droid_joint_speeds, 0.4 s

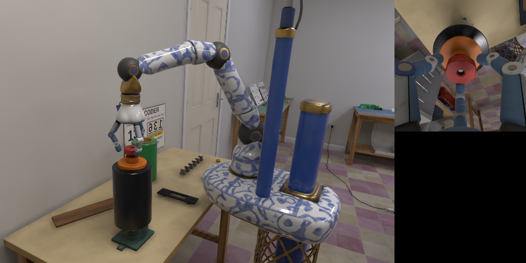R joints -40 24 24 84 -10 74 -156, 320 408 348, -1 0 -100, -76 -65 0, 63, tips 0 -40 147, 34 20 147, -34 19 147. Torso joints 584. Base. Camera -288 985 651, 51 -82 -28, -84 -54 6

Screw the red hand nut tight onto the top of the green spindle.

[-0.04, 0.00, -0.05, 0.00, 0.02, 0.00, 0.26, 0.64, 0.000, 0.015, 0.000, -0.013, -0.005, 0.000, -0.005, 0.002, 0.000, 0.000, 0.000, 0.000, 0.000]
